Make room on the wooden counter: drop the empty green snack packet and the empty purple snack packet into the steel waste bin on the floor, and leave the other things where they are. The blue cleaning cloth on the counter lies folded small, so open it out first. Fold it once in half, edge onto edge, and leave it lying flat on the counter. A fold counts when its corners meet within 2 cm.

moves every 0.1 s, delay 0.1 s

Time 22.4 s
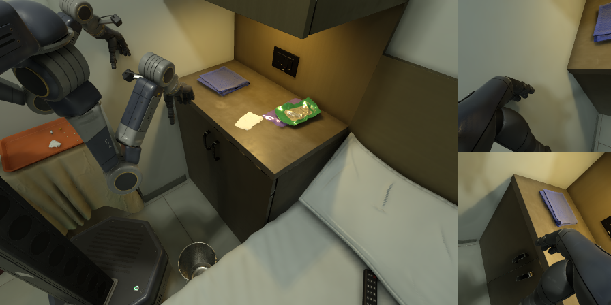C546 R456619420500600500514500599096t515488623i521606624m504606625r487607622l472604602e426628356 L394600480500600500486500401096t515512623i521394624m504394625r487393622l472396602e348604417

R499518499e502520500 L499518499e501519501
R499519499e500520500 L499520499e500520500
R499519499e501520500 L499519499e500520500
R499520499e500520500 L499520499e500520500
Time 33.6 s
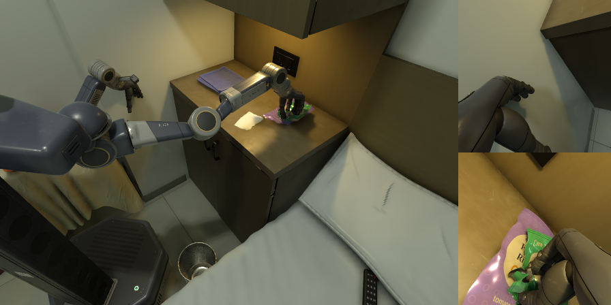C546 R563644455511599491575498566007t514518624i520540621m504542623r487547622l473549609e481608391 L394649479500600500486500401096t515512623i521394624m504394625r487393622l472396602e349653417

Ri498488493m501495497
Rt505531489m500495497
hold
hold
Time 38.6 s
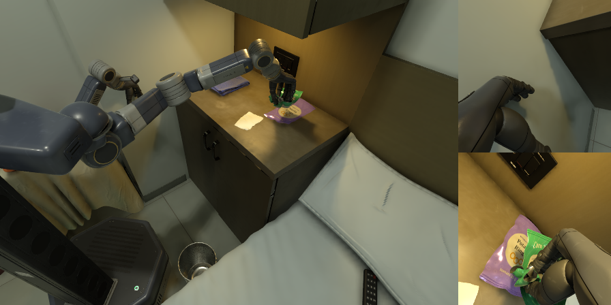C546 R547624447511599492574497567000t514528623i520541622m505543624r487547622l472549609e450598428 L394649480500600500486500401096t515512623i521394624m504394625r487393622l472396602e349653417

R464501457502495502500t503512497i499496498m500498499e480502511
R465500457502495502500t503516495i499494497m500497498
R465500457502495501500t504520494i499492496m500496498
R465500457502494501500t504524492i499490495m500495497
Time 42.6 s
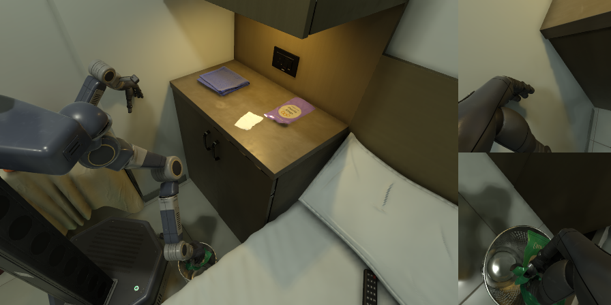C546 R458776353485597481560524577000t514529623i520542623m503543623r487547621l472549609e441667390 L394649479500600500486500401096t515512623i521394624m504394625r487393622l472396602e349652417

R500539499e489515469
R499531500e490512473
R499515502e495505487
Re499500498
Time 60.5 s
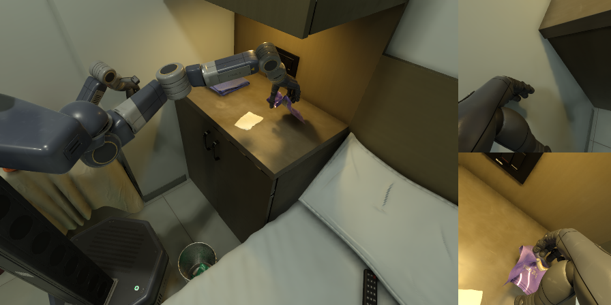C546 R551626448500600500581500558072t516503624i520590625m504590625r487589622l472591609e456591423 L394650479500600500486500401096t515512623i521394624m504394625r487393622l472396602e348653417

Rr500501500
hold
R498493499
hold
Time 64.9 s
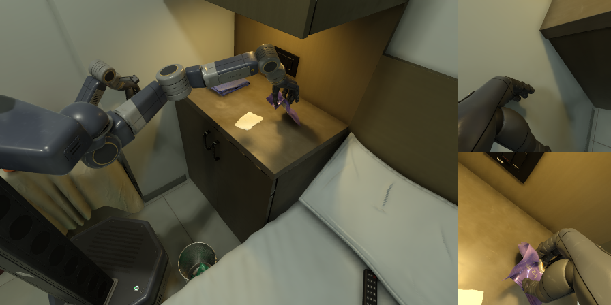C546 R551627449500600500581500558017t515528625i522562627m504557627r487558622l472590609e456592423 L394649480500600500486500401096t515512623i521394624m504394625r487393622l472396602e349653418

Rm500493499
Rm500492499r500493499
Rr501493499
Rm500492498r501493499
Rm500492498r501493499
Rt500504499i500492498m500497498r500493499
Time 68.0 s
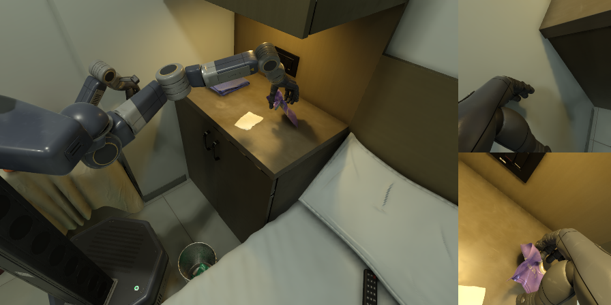C546 R550626448499600499581502559070t515503624i521590626m504588625r487589623l472593608e456591423 L394649479500600500486500401096t515512623i521394624m504394625r487393622l472396602e349653418

Rm500502500
hold
hold
R499488499
R498477498
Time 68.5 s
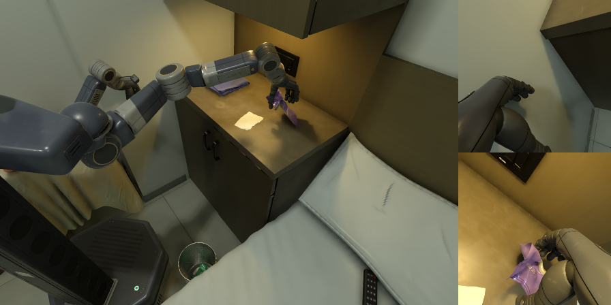C546 R550626448499600499581502559074t515502624i521591625m504592625r488592621l472593608e456590423 L394649480500600500486500401096t515512623i521394624m504394625r487393622l472396602e349653418

R498471496
R498467493
R494480486
R492492483 L499500499
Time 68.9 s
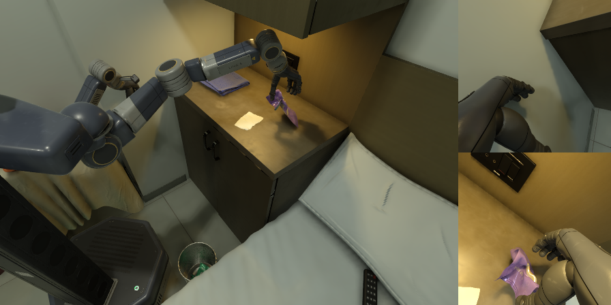C546 R549615446499600499581501559074t515502624i521591625m504592625r488592621l472593608e457585421 L394648479500600500486500401096t515512623i521394624m504394625r487393622l472396602e349653418

R494497488
hold
hold
hold
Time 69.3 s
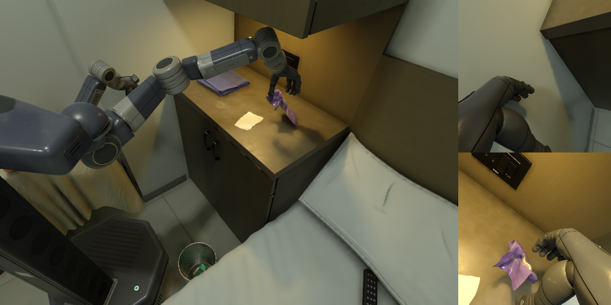C546 R547614442499600499581502559074t515502624i521591625m504592625r488592621l472593608e455585422 L394648480500600500486500401096t515512623i521394624m504394625r487393622l472396602e349653418

hold
R495498499500492498500t500503500i500497500m500497500r500497500l500498501
R491497499499484496500t500508500i500496500m500498500r500494500l500495501e496494501
R489496499499482495500t500504500m500497500r500497500l500497501
R489497499499482496500t500506500i500496500m500498500r500494500l500495500
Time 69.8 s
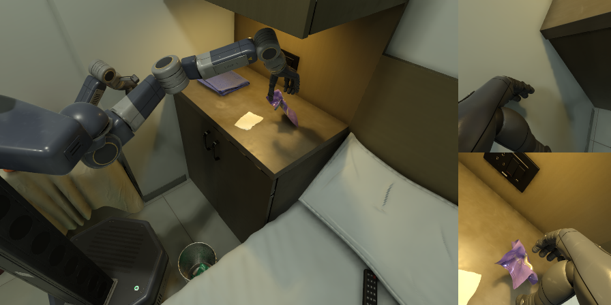C546 R545613442503600498571499571067t515507624i521588625m504590625r488588621l472589609e454583422 L394648480500600500486500401096t515512623i521394624m504394625r487393622l472396602e349653418

R490498499499482496500t501517499i500490500m500493500
R491498499499482496500t500504500i500495500m500495500r500495500l500495500e503504499
R490497500499481496500t500502500i500496500m500495500r500496500l500496500e503506499
R491498500499482496500t500499500i500496500m500495500r500495500l500495500e503501498
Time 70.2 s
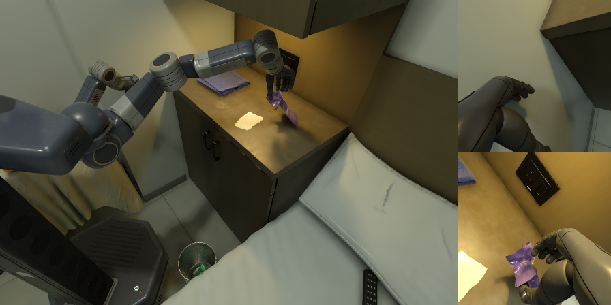C546 R542612442510599498548497588051t515517624i521581625m504584625r488583621l472584609e454584422 L394648480500600500486500401096t515512623i521394624m504394625r487393622l472396602e349653418

R492499501499482496500t500501500i500496500m500495500
R492499502499482496500t500503500i500495500m500495500r500495500l500495500
R493499503499482496500t500503500m500495500
R494499504499482496500t500508499i500495499m500498499r500495500l500495500e509507495
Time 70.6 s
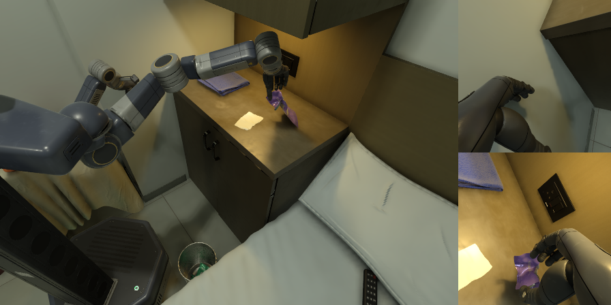C546 R539612443517599500522496597045t515517624i521576625m504578625r488577622l472579609e456583421 L394648480500600500486500401096t515512623i521394624m504394625r487393622l472396602e349652418

R495500504499481496500t501520496i500490498m500495499
R497501505499481496500t500503500i500496500m500495500r500496500l500496500
R497500506499482496500t500499501m500496501r500497500e513506491
R497501507499482496500t499495502i500500501m500496501r500496500l500496500e514509490
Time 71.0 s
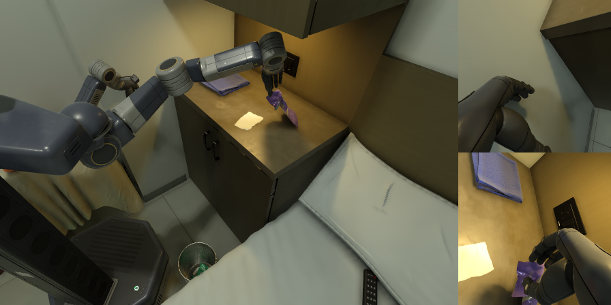C546 R538613446522597504493497600028t516528623i521569625m504572625r488572622l472574609e460585418 L394648480500600500486500401096t515512623i521394624m504394625r487393622l472396602e349653418

R498502507499482496500i499500500m499500500e515509488
R498501506499483496500t501514497i500493499m500497499e514508488
R498500504500490498500t500505499i500498499e509505492
Rt501514496i500493498m500494499
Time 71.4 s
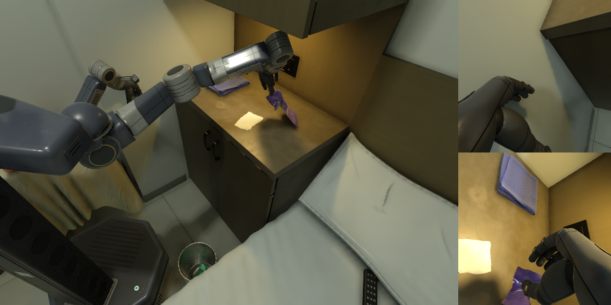C546 R537613449526596509468500595022t515531623i521567625m504570625r488569621l472571609e465588414 L394648480500600500486500401096t515512623i521394624m504394625r487393622l472396602e349652418

R498499499t499493502i500503501m500499501
hold
R499500499500500500500
R501506501m500501500
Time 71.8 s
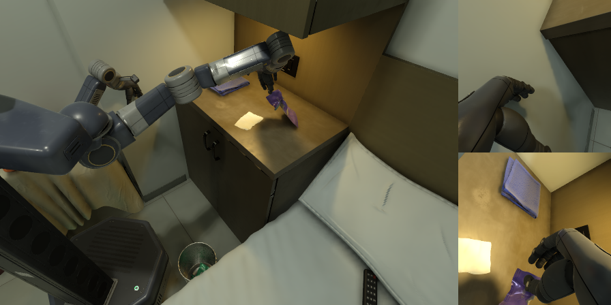C546 R537613450526596509467500595025t515528624i521568625m504568625r488569621l472571609e466589414 L394648480500600500486500401096t515512623i521394624m504394625r487393622l472396602e349652418

R502511502
R503514503
R503514503
R503517503
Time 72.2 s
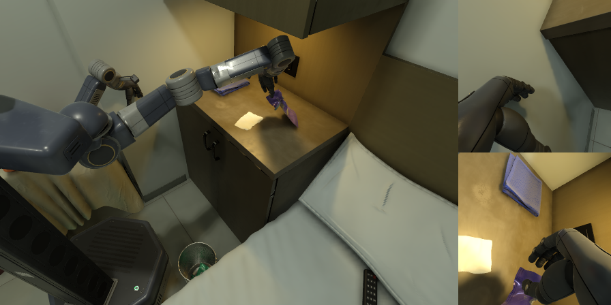C546 R539618451526596509467500595027t515526625i521568625m504568625r488569621l472571609e466591414 L394648479500600500486500401096t515512623i521394624m504394625r487393622l472396602e349652418

R503517504
R502512503
Rt500505500i500496500m500496500r500496500l501496500
Rt500506500i500495500m500495500r500495500l501495500
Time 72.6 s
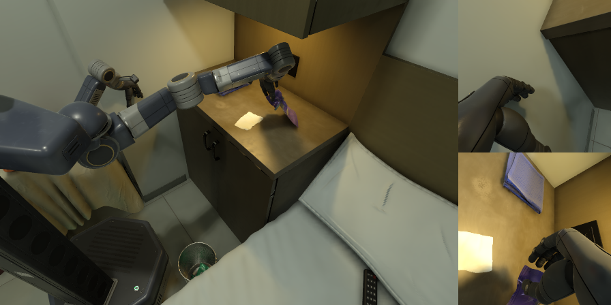C546 R540623452526596509467500595027t515526625i521568625m504568625r488569621l472571609e467594413 L394648479500600500486500401096t515512623i521394624m504394625r487393622l472396602e349653418

Ri500495500m500495500r500495500l500495500
Rt500505500i500495500m500495500r500495500l500495500
Rt500505500i500495500m500495500r500495500l500495500
Rt500505500i500495500m500495500r500495500l500495500
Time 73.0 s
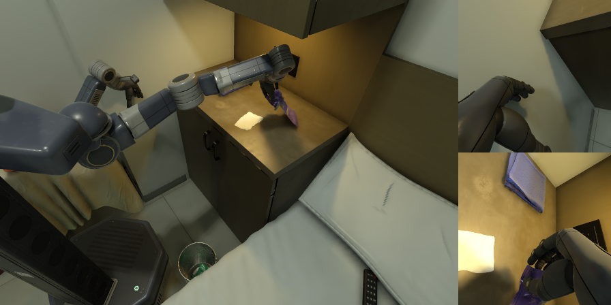C546 R540624452526596509467500595015t515532625i521562626m504562625r488563622l472564609e467594413 L394649480500600500486500401096t515512623i521394624m504394625r487393622l472396602e349652418

Rt500505500i500494500m500495500r500495500l500495500
Rt500505500i500494500m500495500r500495500l500495500
Rt500505500i500494500m500494500r500495500l500495500
Rt500506500i500494500m500494500r500495500l500495500
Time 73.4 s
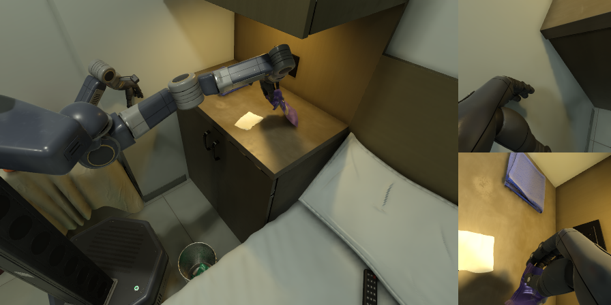C546 R540623452526596509467500595003t515538625i521556626m504556626r488557622l472558609e467594413 L394648480500600500486500401096t515512623i521394624m504394625r487393622l472396602e349652418

Rt500507499i500493499m500494499r500495500l500495500
Rt500507499i500493498m500494499r500495500l501495500
Ri500493498m500494499r500494500l501495500
Rt501505498i499495498m500498499r500495500l501495500
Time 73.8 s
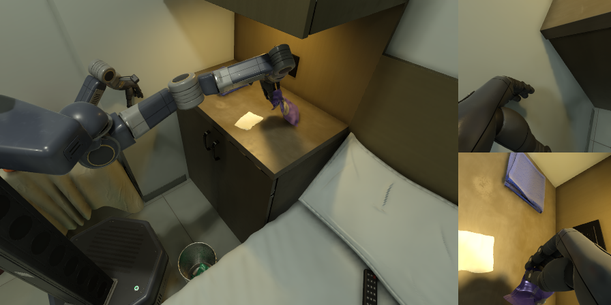C546 R540623452526596509467500595000t514541625i522553626m504551626r488552622l472553609e467594413 L394648480500600500486500401096t515512623i521394624m504394625r487393622l472396602e349652418

Rt502511496i499492497m501497498
Rt502517494i498489496m501495497r500497499
Rt502519493i499490496
hold
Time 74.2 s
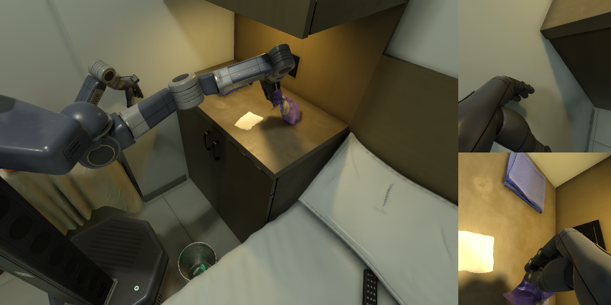C546 R540623452526596509467500595000t514540625i521550626m504551626r487548622l473549609e467594414 L394648480500600500486500401096t515512623i521394624m504394625r487393622l472396602e349652418

hold
R495497497
R490496496
R486494496
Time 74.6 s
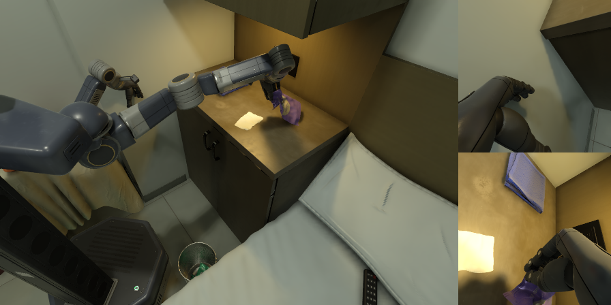C546 R540623452526596509467500595000t514540625i522550625m504551626r487548622l473549609e466594414 L394648480500600500486500401096t515512623i521394624m504394625r487393622l472396602e349652418

R483493496
R481492497
R479491497
R479491498
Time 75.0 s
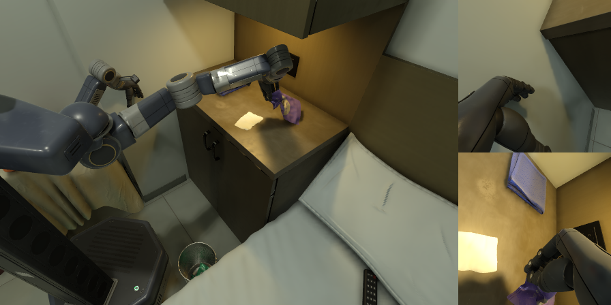C546 R538623450526596509467500595000t511540625i522547625m504552626r487548622l472549609e464594416 L394649480500600500487500401096t515512623i521394624m504394625r487393622l472396602e349653418

R480491500
Rt507520494
Ri499495498
hold
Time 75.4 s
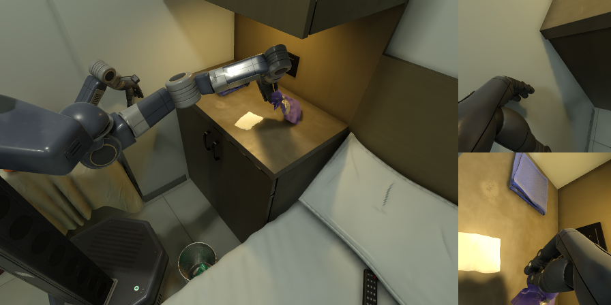C546 R536623449526596508468501595000t506538625i521545624m504553627r487548622l472549609e463595418 L394649480500600500486500401096t515512623i521394624m504394625r487393622l472396602e349653418

R490493505
R496495507
R502497509
R507500507
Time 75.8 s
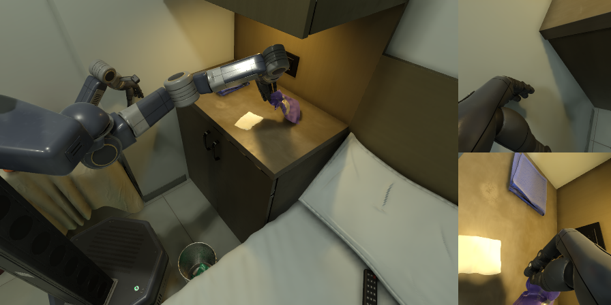C546 R536622450526596508468500595000t506540625i520542623m504554627r487547622l473549609e463595418 L394649479500600500486500401096t515512623i521394624m504394625r487393622l472396602e349653418

R510502504m500491496
R513503501
R513503500
hold
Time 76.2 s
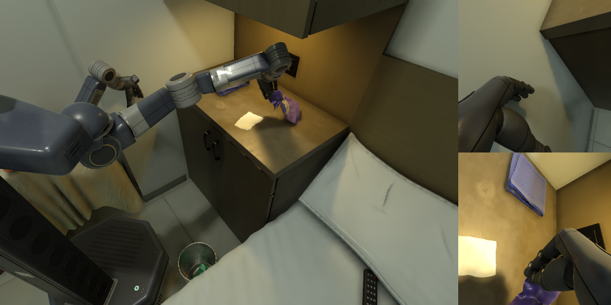C546 R537622452526596509467500594000t507541625i520542623m504554627r487546621l473548609e465594416 L394648479500600500486500401096t515512623i521394624m504394625r487393622l472396602e349653418

R512503499
hold
hold
R511504497
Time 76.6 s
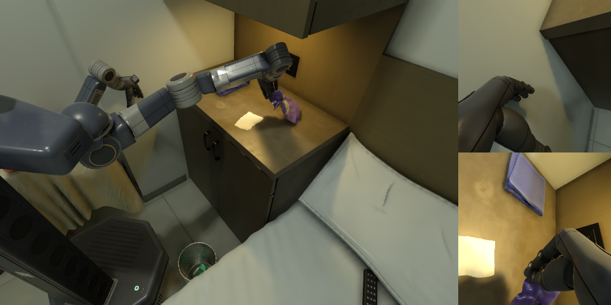C546 R538622453526596509467500594000t507541625i520542623m504554627r488546621l474548609e465594416 L394648479500600500486500401096t515512623i521394624m504394625r487393622l472396602e349653418

R510506496
R509507496
R508508495
R507509495
R507510494
R506512494
R505513493
